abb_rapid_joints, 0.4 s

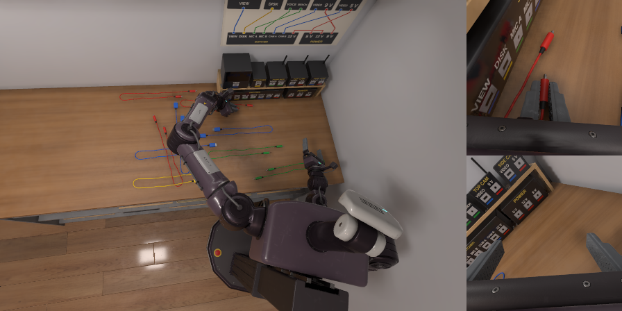R joints -17 17 -32 120 30 -24 34, 509 -102 89, 96 10 -27, -6 -85 -53, 110. L joints 84 52 -120 63 -15 37 67, 646 308 18, 39 -60 -70, -84 -54 0, 11. Torso joints 643. Base. Camera -25 309 1149, 34 -4 -94, 22 -97 12
T_ROB_R: MoveAbsJ [-16.8,16.6,-32.4,120.3,29.9,-24.1,33.7], vmax, fine, tool0;
T_ROB_R: g_MoveTo 110.0;
T_ROB_L: MoveAbsJ [83.5,51.6,-119.6,62.6,-14.9,37.0,66.7], vmax, fine, tool0;
T_ROB_L: g_MoveTo 10.6;
Set_torso [642.7];
Set_base [0.0,0.0,0.0];

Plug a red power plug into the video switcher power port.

T_ROB_R: MoveAbsJ [-16.8,16.6,-32.4,120.4,30.0,-24.2,33.7], vmax, fine, tool0;
T_ROB_L: MoveAbsJ [88.5,60.1,-119.0,77.3,-13.0,25.6,73.8], vmax, fine, tool0;
T_ROB_L: g_MoveTo 0.0;
